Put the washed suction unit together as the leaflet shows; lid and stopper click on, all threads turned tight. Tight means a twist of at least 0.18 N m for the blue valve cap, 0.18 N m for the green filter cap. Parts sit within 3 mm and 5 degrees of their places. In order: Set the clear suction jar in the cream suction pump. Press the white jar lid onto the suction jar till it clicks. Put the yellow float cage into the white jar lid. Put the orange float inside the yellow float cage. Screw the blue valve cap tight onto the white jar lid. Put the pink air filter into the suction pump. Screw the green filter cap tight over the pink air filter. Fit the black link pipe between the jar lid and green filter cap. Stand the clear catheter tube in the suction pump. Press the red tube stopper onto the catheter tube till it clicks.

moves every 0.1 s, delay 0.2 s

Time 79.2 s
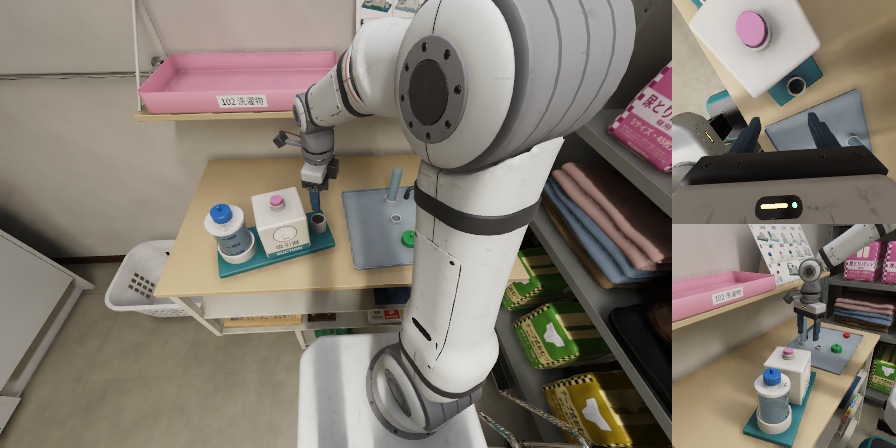C552 R491624366499600500522500598068e522519292

R550517499500481499500
R549519500500481499500
R548520499500481499500
R547522499500481499500
R547524499500481499500
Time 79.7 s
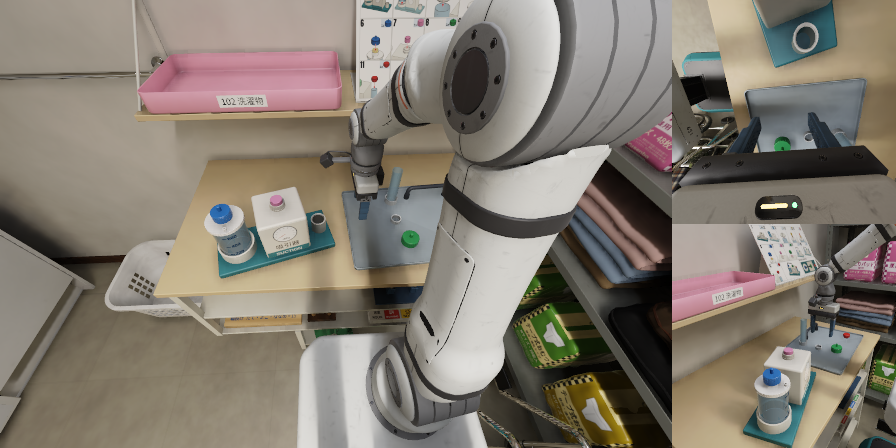C552 R517632366500600500488500599068e529518291

R547525500500481500500
R546525500501480500500
R546525499501480499500
R544525499500482499500
R533526500500487499500
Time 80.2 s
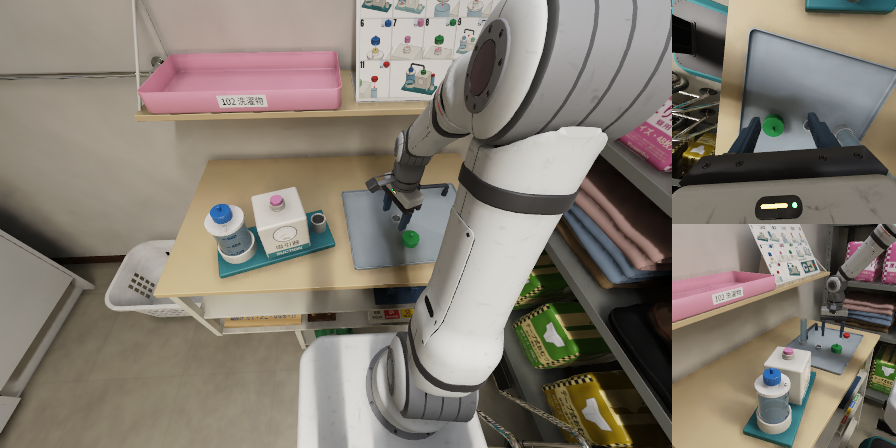C552 R541644365499600500455500589068e536520298

R521525500500492499500
R509516499500496499500
hold
hold
hold
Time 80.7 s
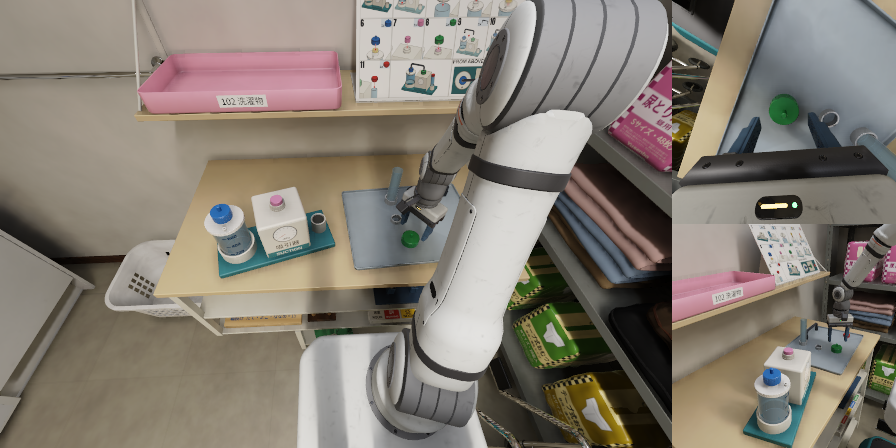C552 R556656364500600499437500578068e543524308

hold
hold
R500505500
R500511500
R500519500
R500523500500500500494
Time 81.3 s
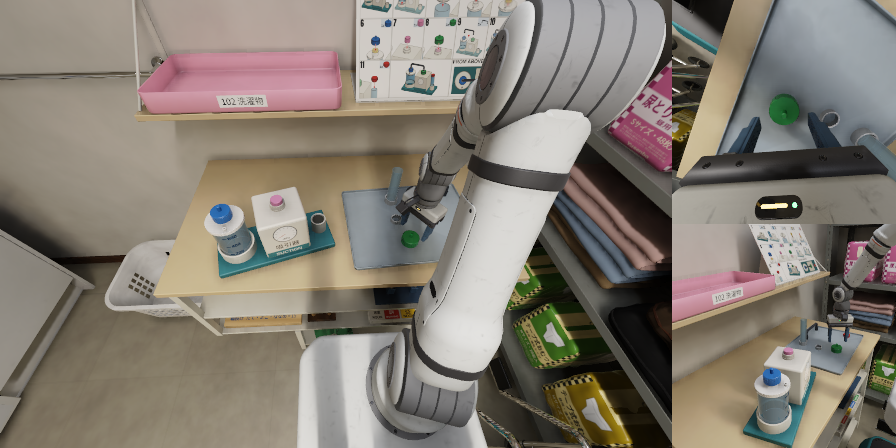C552 R556657364500600500437500578068e543525308

R500520500
R500513500
R499506500
hold
R500500500
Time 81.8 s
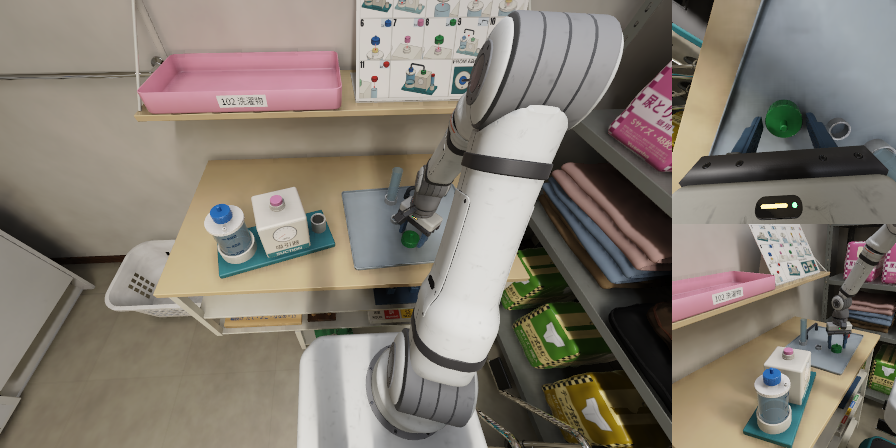C552 R556666364500600500437500578062e544529316

R500500499500500500460
R500500499500500500460
R500499500500500500460
R500499500500500500490
R499498500500499500490
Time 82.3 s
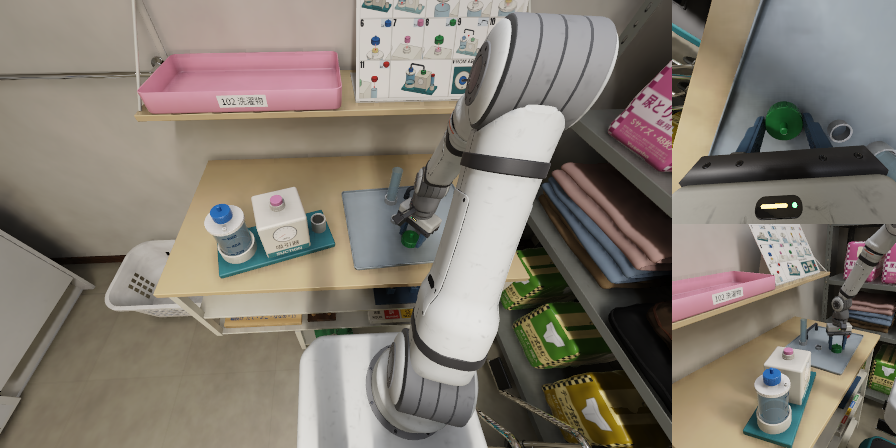C552 R556667364500600500437500578052e544529316

R494488500500496500490
R486477500500492500500
R471472500500488500500
R459473501500485500500
R453474501500483500500
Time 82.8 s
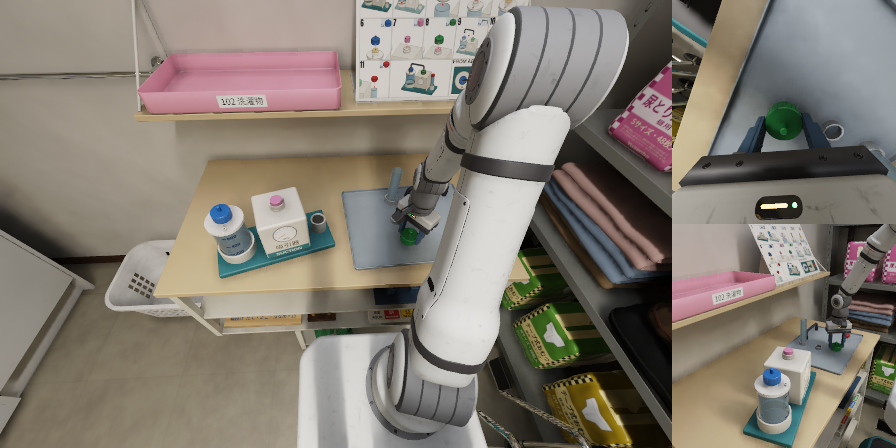C552 R553662364500600500433500574051e542526312

R452474501500482501500
R452473501500483501500
R452473501500483501500
R452473501500483500500
R451474501500483501500
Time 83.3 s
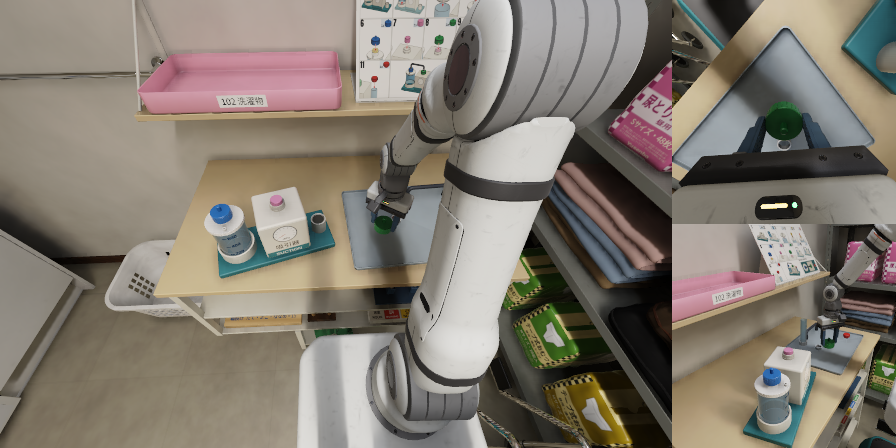C552 R530648365500600500414500552051e532521301

R451474501500483501500
R452474501500483501500
R452473501500483500500
R452474501499483500500
R452474501499482501500
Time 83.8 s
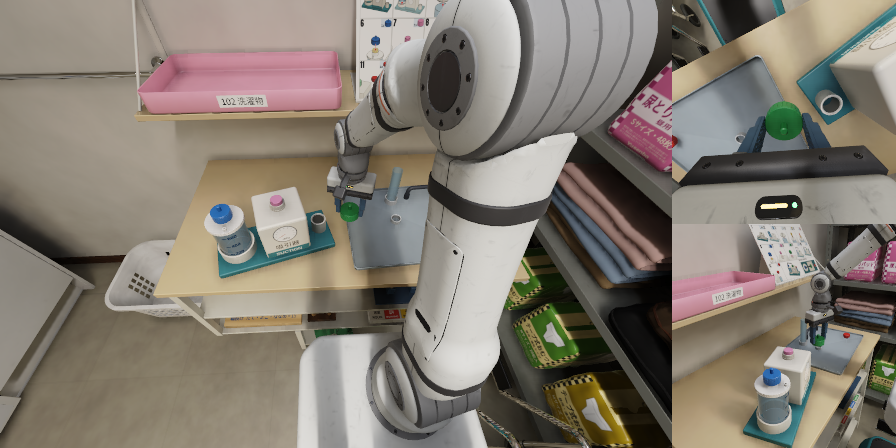C552 R505634366500600500403500523051e525519294

R453474501500483501500
R453474501500483501500
R452474501500483500500
R452474501500483500500
R454476501500484500500
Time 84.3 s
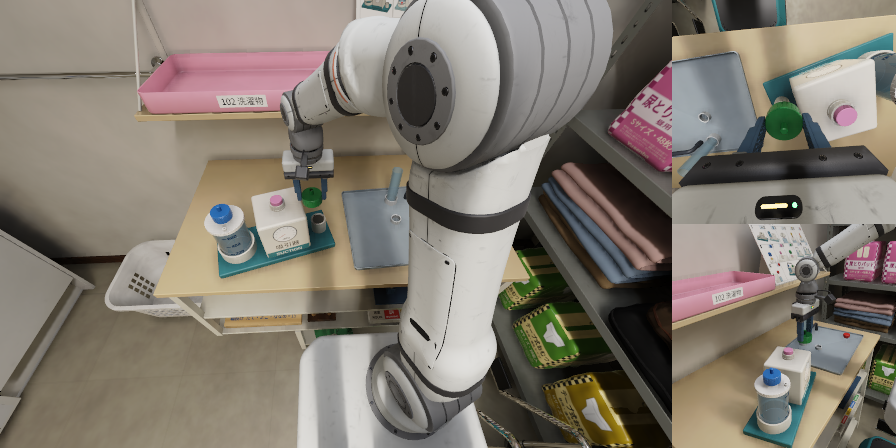C552 R481621367500600500400500492051e519519293

R464488501500488501500
R476500501500492501500
R488504500
hold
hold
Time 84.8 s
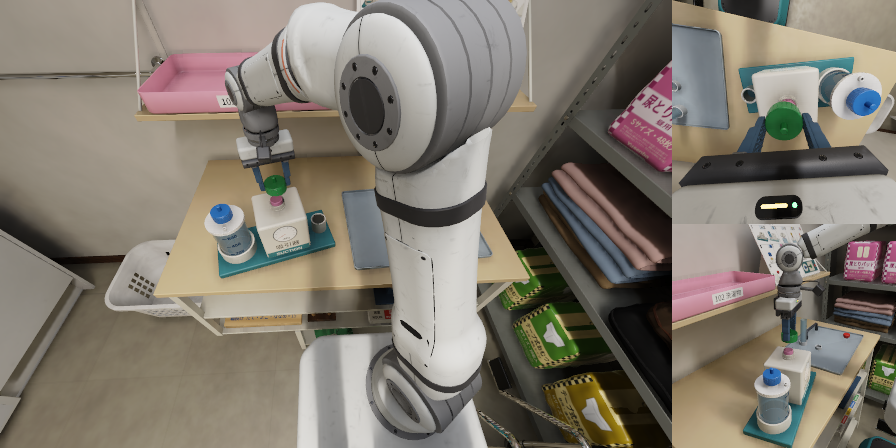C552 R461612368500600500405500468051e512522296

hold
R501513500
R501524500
R500524501
R500516501
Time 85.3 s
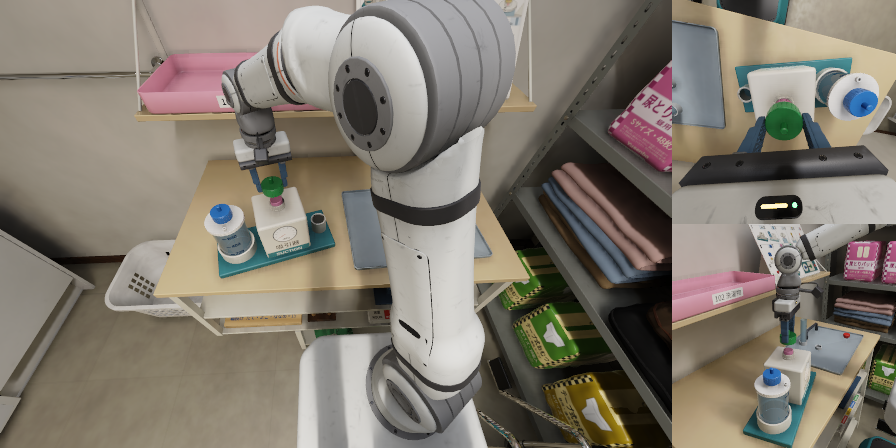C552 R459614368500600500405500468051e511522297

R500512500
R500511500
R500507500
R501503500
hold
